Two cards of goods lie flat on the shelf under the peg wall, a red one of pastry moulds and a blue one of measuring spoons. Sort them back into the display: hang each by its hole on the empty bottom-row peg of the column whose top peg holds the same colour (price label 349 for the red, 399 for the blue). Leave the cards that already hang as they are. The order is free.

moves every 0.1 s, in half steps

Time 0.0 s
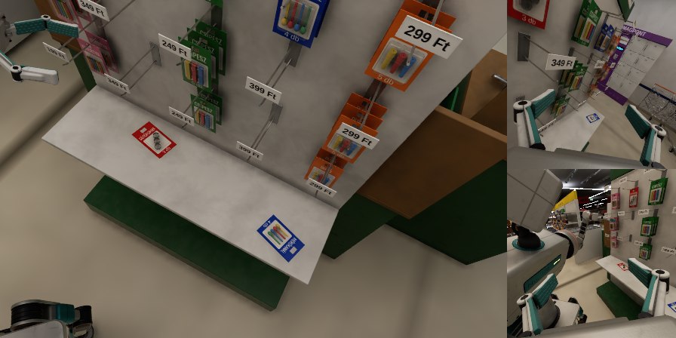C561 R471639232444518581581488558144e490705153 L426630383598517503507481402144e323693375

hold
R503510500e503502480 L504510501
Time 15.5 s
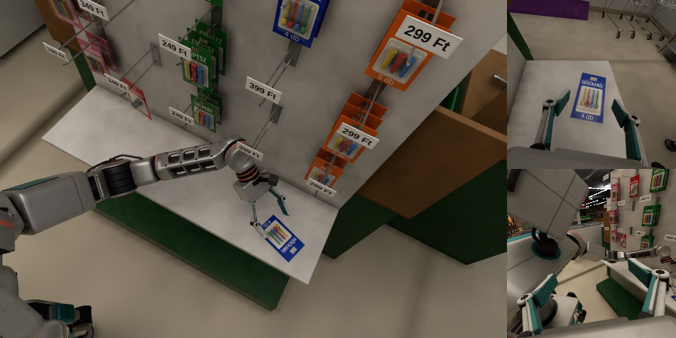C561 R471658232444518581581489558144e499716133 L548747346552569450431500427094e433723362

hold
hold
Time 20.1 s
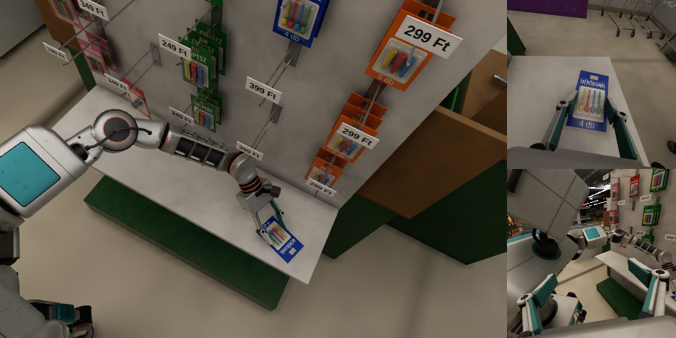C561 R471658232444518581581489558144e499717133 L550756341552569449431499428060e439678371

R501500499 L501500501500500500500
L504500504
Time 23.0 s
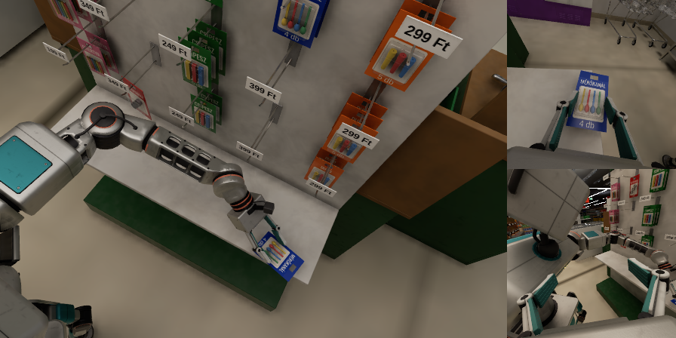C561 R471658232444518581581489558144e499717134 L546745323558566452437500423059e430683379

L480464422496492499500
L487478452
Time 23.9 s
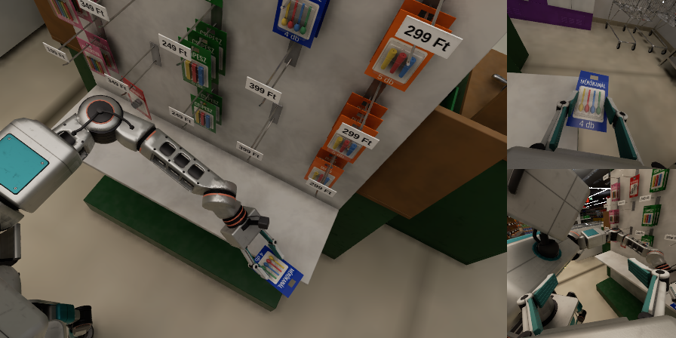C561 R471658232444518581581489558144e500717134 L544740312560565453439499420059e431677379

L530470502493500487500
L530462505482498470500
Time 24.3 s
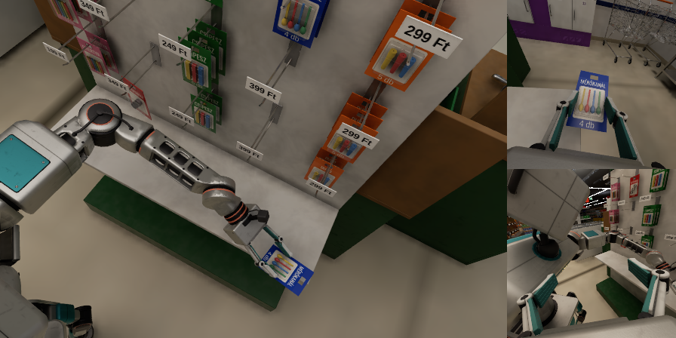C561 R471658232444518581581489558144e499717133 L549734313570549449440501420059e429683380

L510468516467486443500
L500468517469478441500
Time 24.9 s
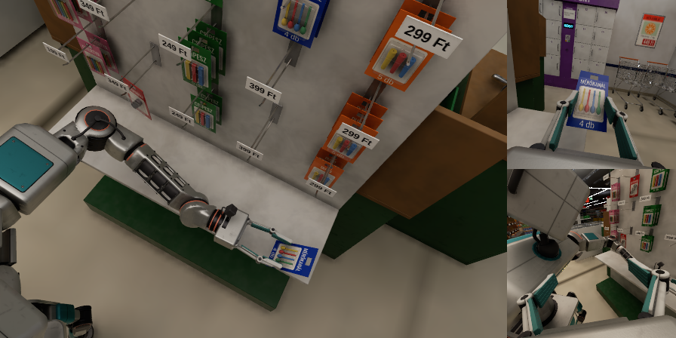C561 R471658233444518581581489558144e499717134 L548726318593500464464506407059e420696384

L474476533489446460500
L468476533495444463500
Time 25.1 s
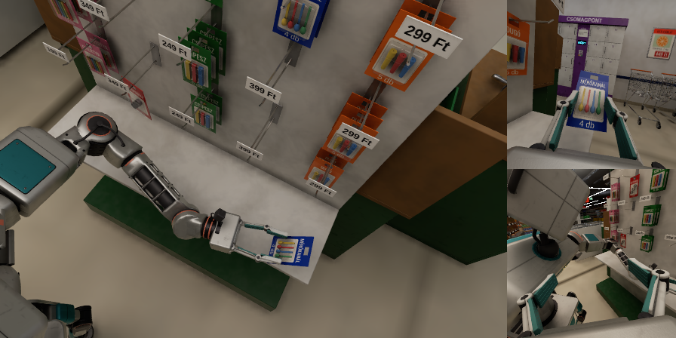C561 R471658232444518581581489558144e499717134 L546725320596491475475506403059e419702383

L465476536499440467500
L461476537503438469500e511578465
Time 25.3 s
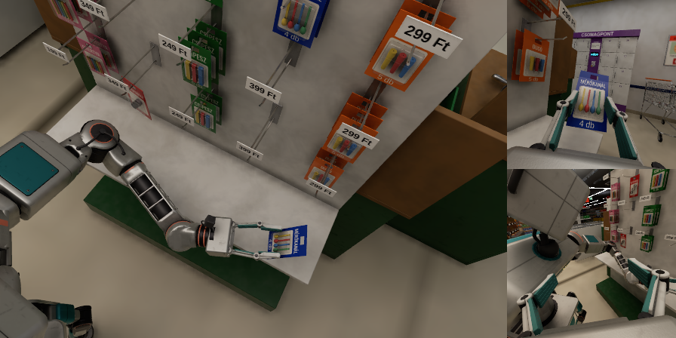C561 R471658232444518581581489558144e499717133 L543723323598482491492507401059e419708381

L460474536508438470500
L455474537510438473500
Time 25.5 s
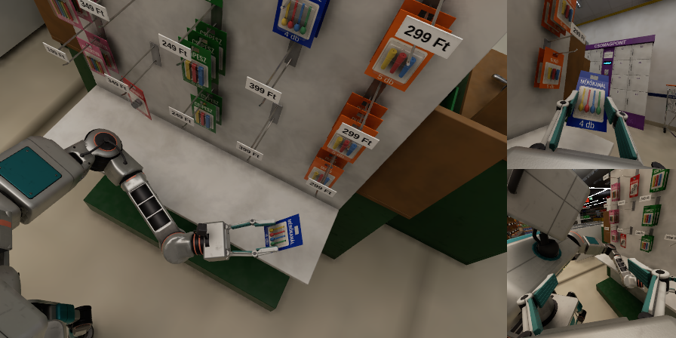C561 R471658232444518581581489558144e499717133 L539720327595472512515509402059e420714378

L454476539513438473500
L451476539515438475500
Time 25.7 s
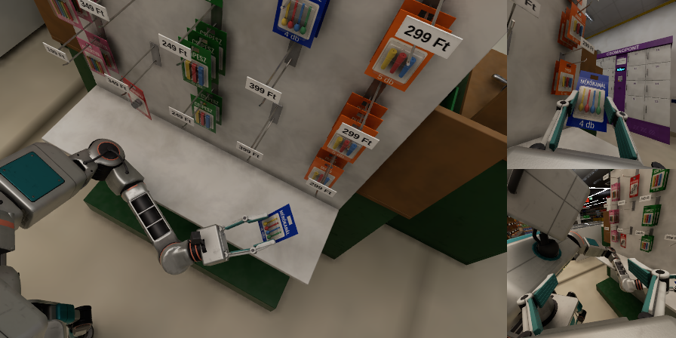C561 R471658232444518581581489558144e499717133 L535719330590465527533512406059e421721374

L450474540517438475500e518572441
L448472542519438473500e518564441
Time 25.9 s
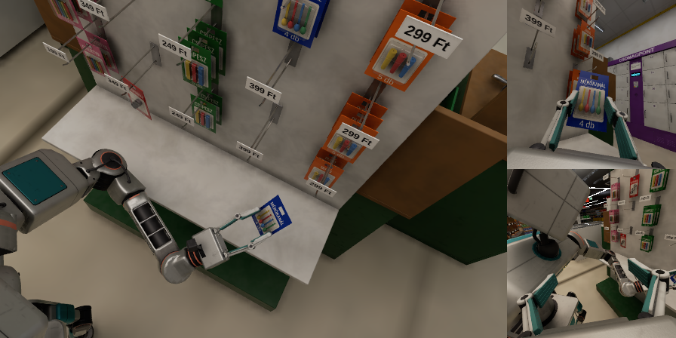C561 R471658232444518581581489558144e499717133 L531717334581457540549513414059e422727370

L445470544519438473500
L441468548519440471500
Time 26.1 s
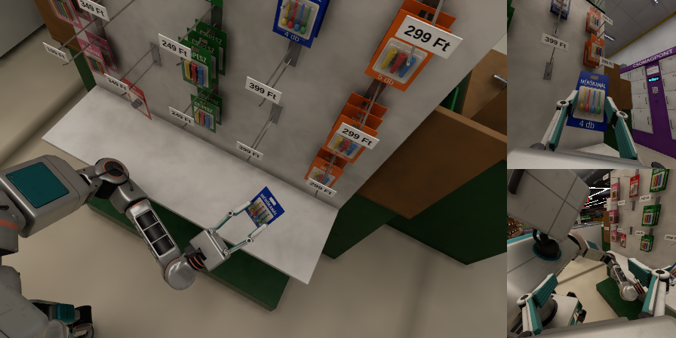C561 R471658232444518581581489558144e500717134 L528715337573451548561514422059e423732365

L437462555513442471500
L435458565506444469500
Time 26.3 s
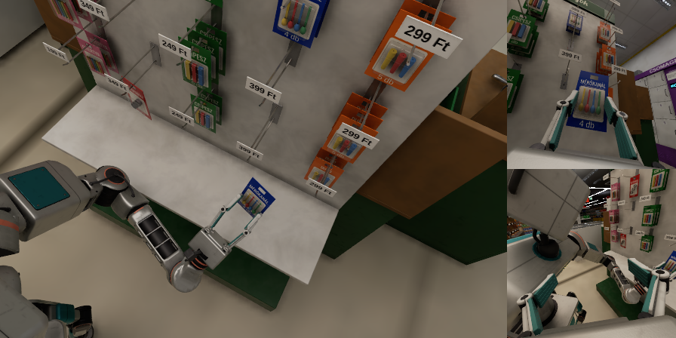C561 R471658232444518581581489558144e500717134 L521711342556442559577511437059e424736361

L441456565501454472500
L455462557496470479500
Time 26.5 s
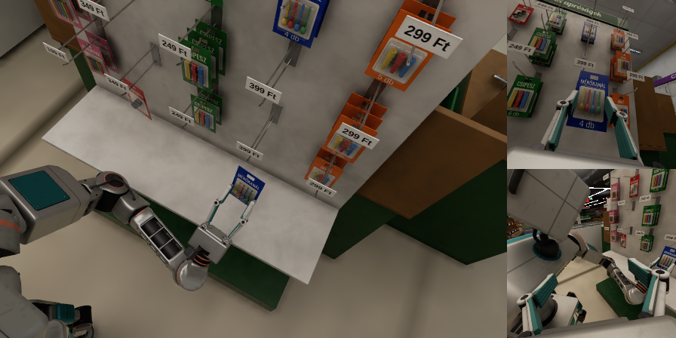C561 R471658232444518581581489558144e500717134 L516707348542437565585504448059e424739358

L471472542
L485484522
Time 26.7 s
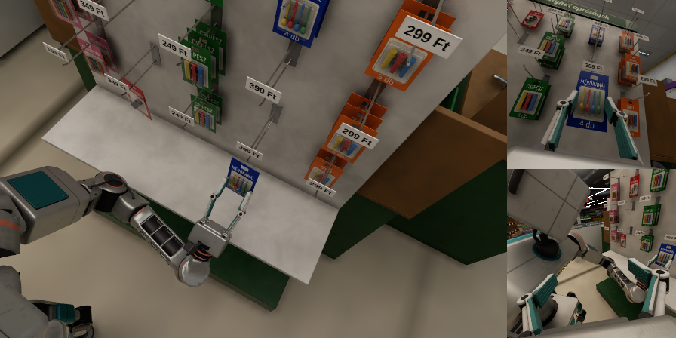C561 R471658232444518581581489558144e500717134 L514705351538437568587501451059e423739358

L494492508499498499500
hold
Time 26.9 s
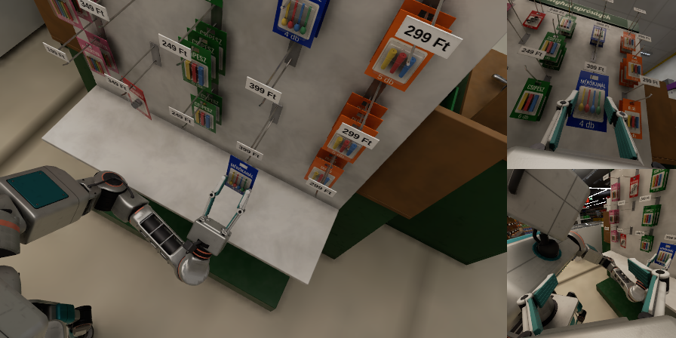C561 R471658232444518581581489558144e500717134 L514705352538437568587500452059e422739359

hold
L507500510
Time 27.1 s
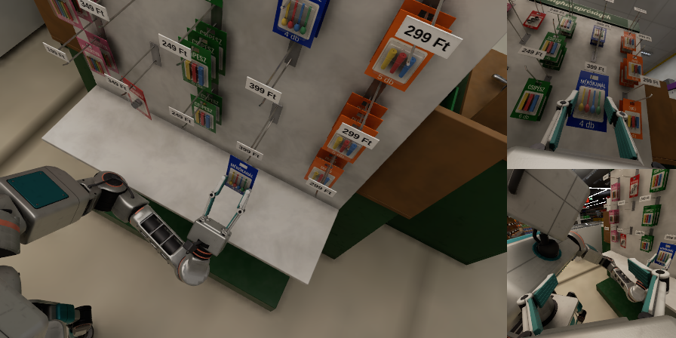C561 R471658232444518581581489558144e500717134 L514705352538437568588500452059e422739359

L511502520e504488507
L515502527
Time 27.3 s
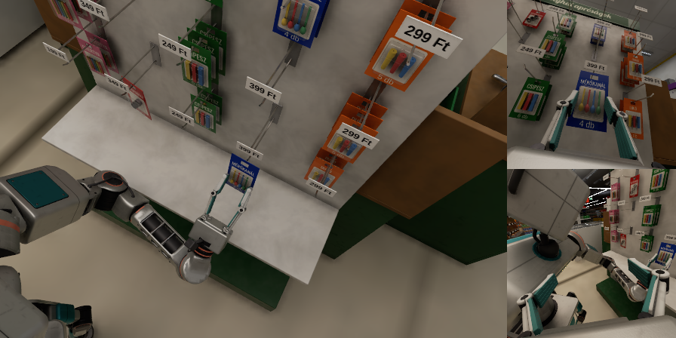C561 R471658232444518581581489558144e500717134 L514705353538437568588500452059e423739359

L514502529
L512506527
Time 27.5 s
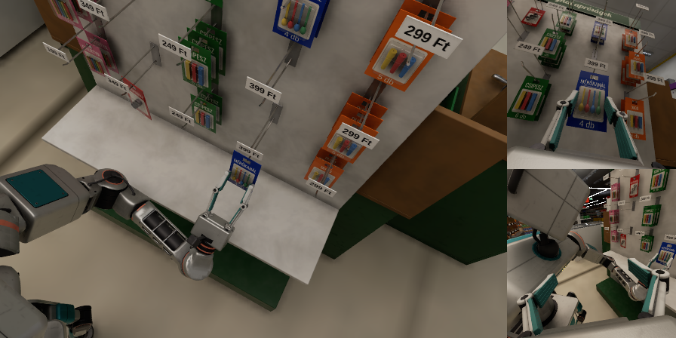C561 R471658232444518581581489558144e499717133 L516705356537437568588500452059e423738360

L514508529
L518510533
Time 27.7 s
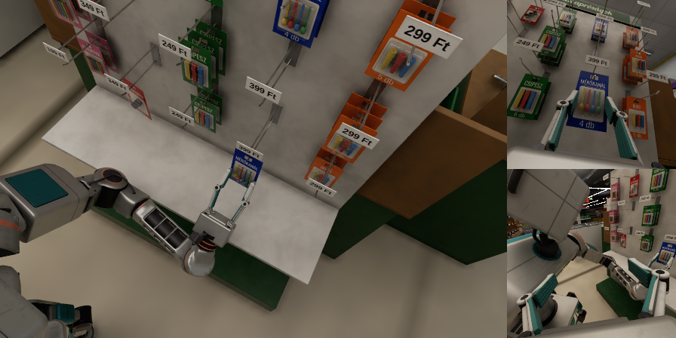C561 R471658232444518581581489558144e499717133 L517706359538437568588500452059e423737361

L521508539
L520508541
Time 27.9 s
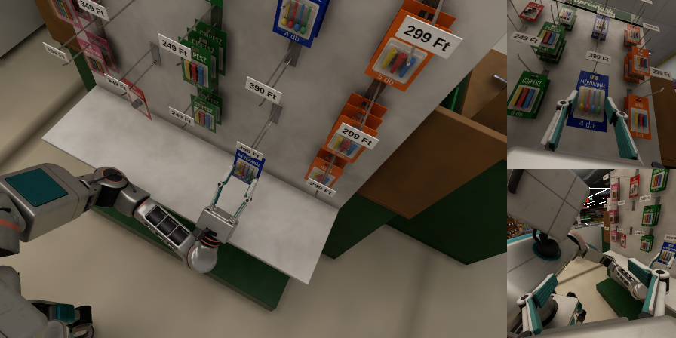C561 R471658232444518581581489558144e499717133 L519706362537437568588500452059e423737361

L519508540
L512504527
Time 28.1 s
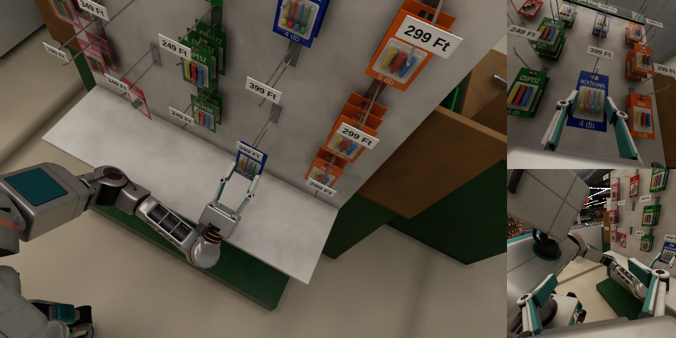C561 R471658232444518581581489558144e499717133 L520707365537437568588500452059e423736362

hold
hold
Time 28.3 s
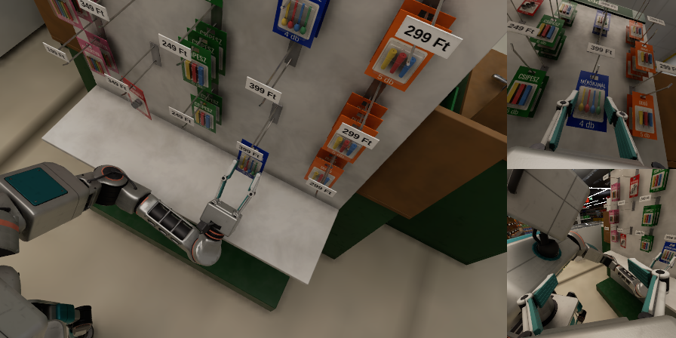C561 R471658232444518581581489558144e499717133 L521707366538437568588500452059e423735362

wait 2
L500502500500500500522
hold
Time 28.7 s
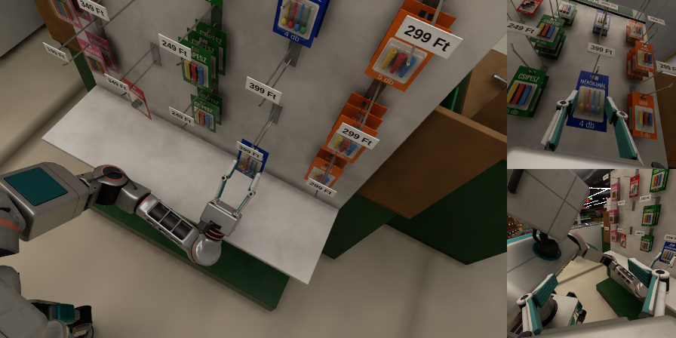C561 R471658232444518581581489558144e499717133 L521707366538437568588500452059e423735362

hold
hold
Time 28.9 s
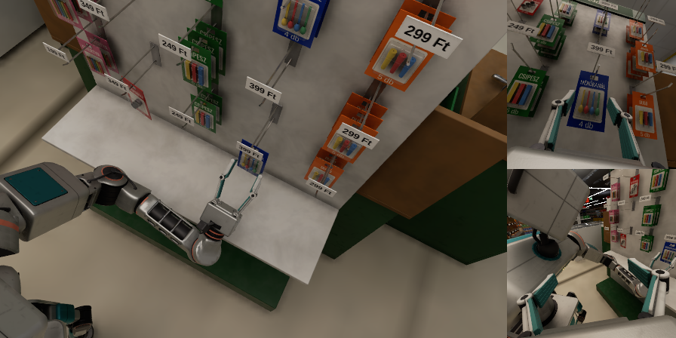C561 R471658232444518581581489558144e499717133 L521707366538437568588500452082e423736362

hold
hold
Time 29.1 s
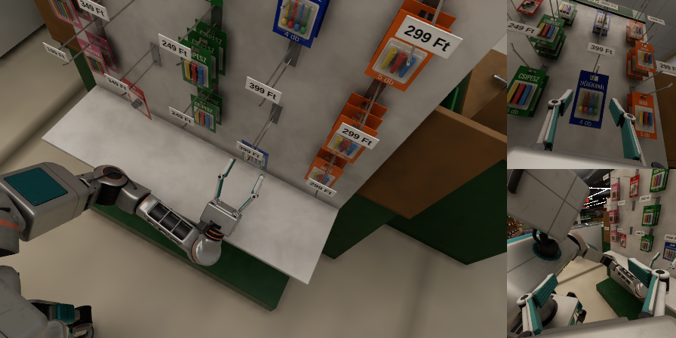C561 R471658232444518581581489558144e499717133 L521707366538437568588500452082e423736362

L494498491
L488496476
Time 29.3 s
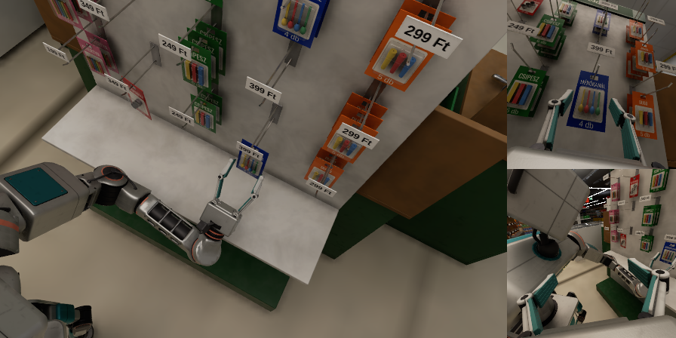C561 R471658232444518581581489558144e499717133 L521707366538437568588500452082e423736362

L473498449
L456502417
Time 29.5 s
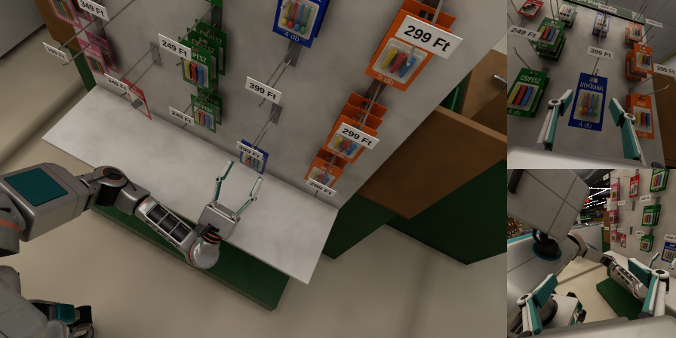C561 R471658232444518581581489558144e499717133 L519707364538437568588500452082e423737361

L442510394e492536469
L437520383e494542459
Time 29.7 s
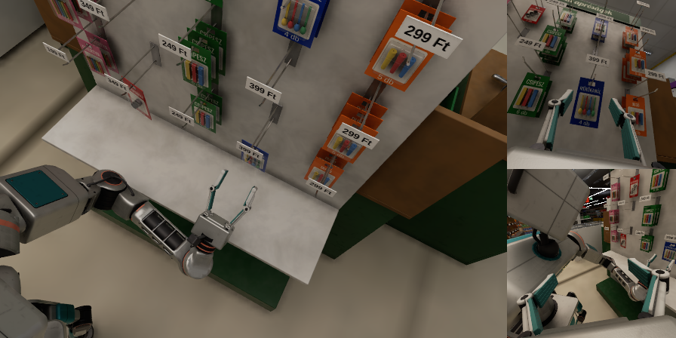C561 R471658232444518581581489558144e499717133 L514708354538438568587500452082e422740359

L441524390
L449528404
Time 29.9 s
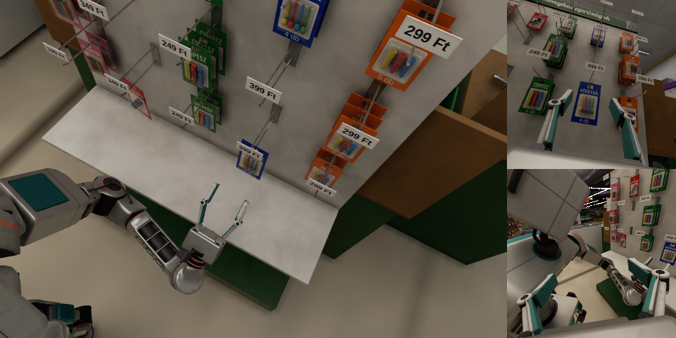C561 R471658232444518581581489558144e499717134 L509710345538438568587500451082e421743355

L463522430
hold
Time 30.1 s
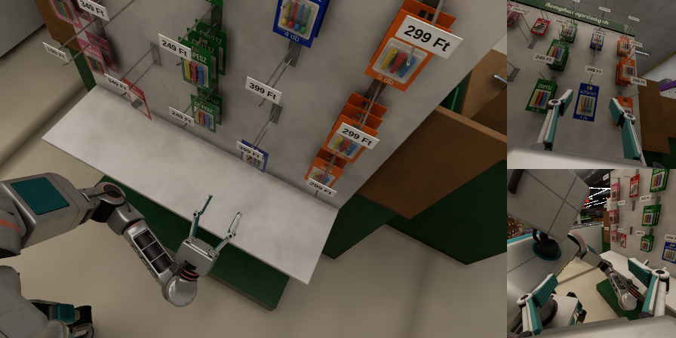C561 R471658232444518581581489558144e499717134 L506712338538438568587500451082e420746352

hold
L497500497
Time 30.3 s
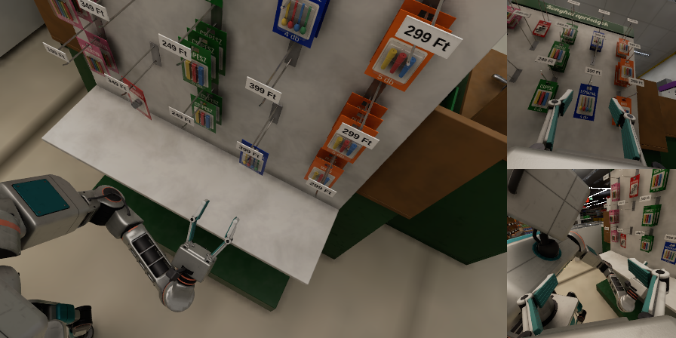C561 R471658232444518581581489558144e499717134 L505712336538437568588500452082e420747351

hold
hold
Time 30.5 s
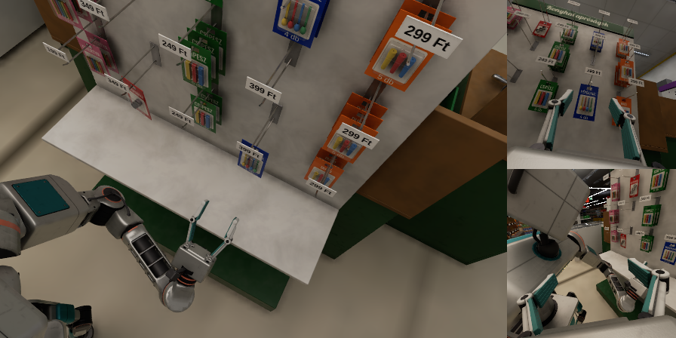C561 R471658232444518581581489558144e499717133 L504712336538437568588500452082e420747351

hold
hold
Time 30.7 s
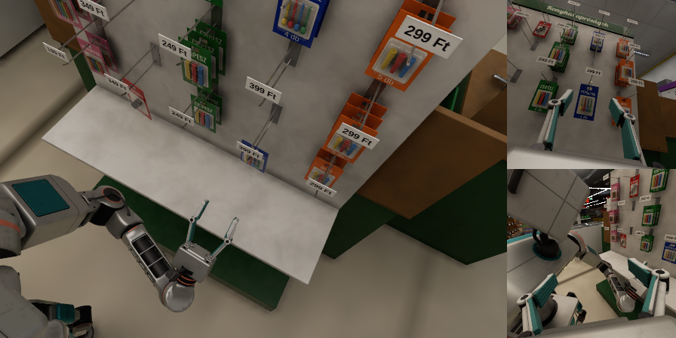C561 R471658232444518581581489558144e499717133 L504712336538437568588500452082e420747351

hold
hold
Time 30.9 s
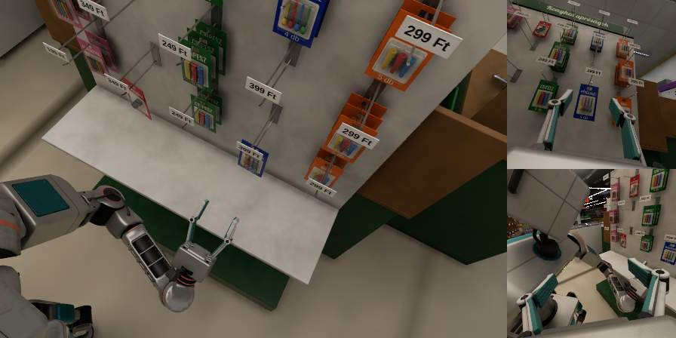C561 R471658232444518581581489558144e499717133 L504712336538437568588500452082e420747351

hold
hold
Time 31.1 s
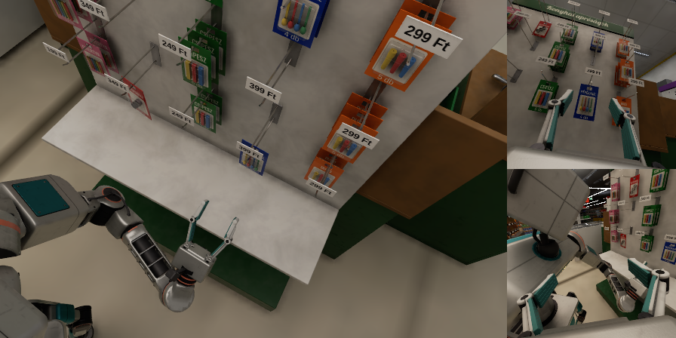C561 R471658232444518581581489558144e499717133 L504713336538437568588500452082e420747351

hold
hold
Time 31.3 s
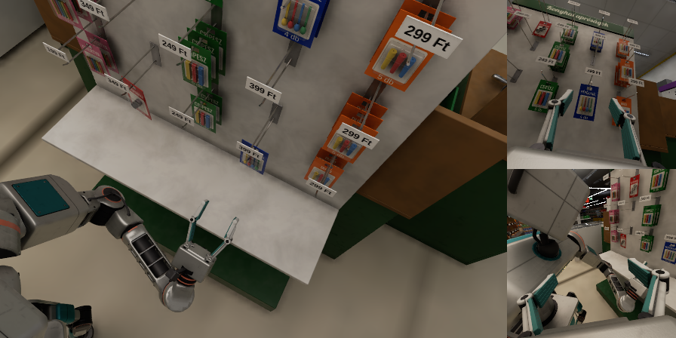C561 R471658232444518581581489558144e499717133 L504713336538437568588500452082e420747351

hold
hold
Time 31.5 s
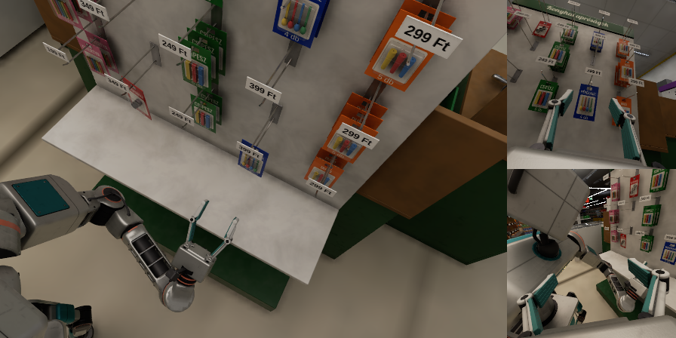C561 R471658232444518581581489558144e499717133 L504712336538437568588500452082e420747351

hold
hold
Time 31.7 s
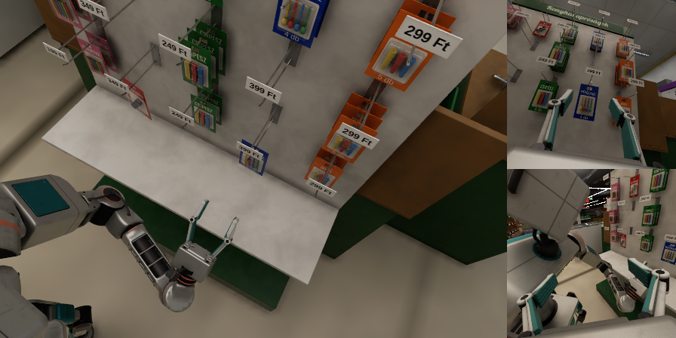C561 R471658232444518581581489558144e499717133 L504712336538437568588500452082e420747351

hold
hold
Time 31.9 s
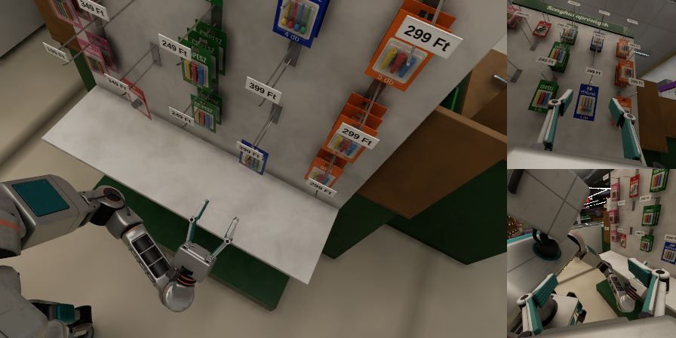C561 R471658232444518581581489558144e499717133 L504712336538437568588500452082e420747351

hold
hold
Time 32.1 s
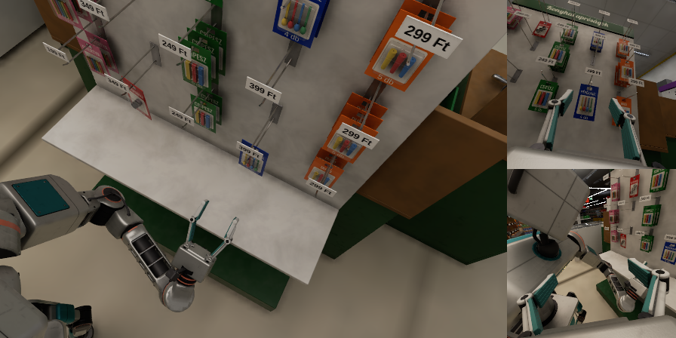C561 R471658232444518581581489558144e499717133 L504712336538437568588500452082e420747351

hold
hold
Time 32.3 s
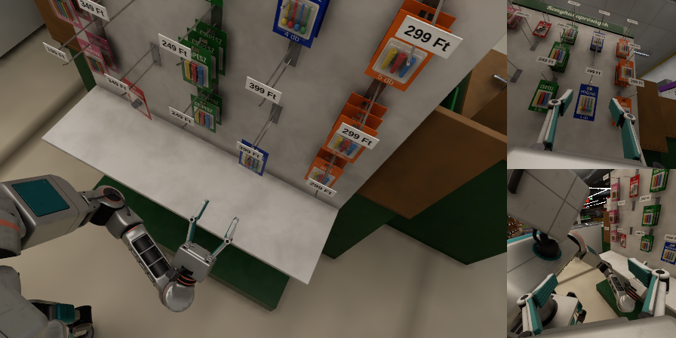C561 R471658232444518581581489558144e499717133 L504712336538437568588500452082e420747351

hold
hold
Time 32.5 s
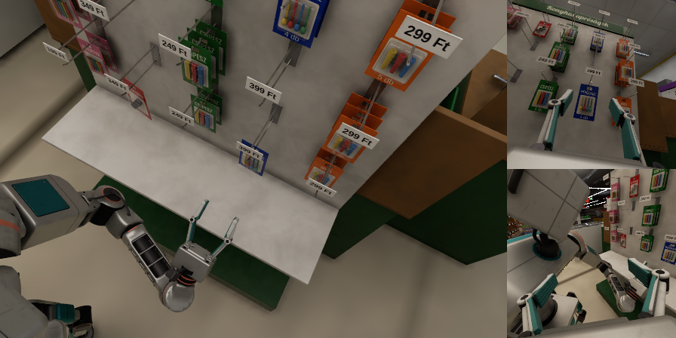C561 R471658232444518581581489558144e499717133 L504712336538437568588500452082e420747351

done
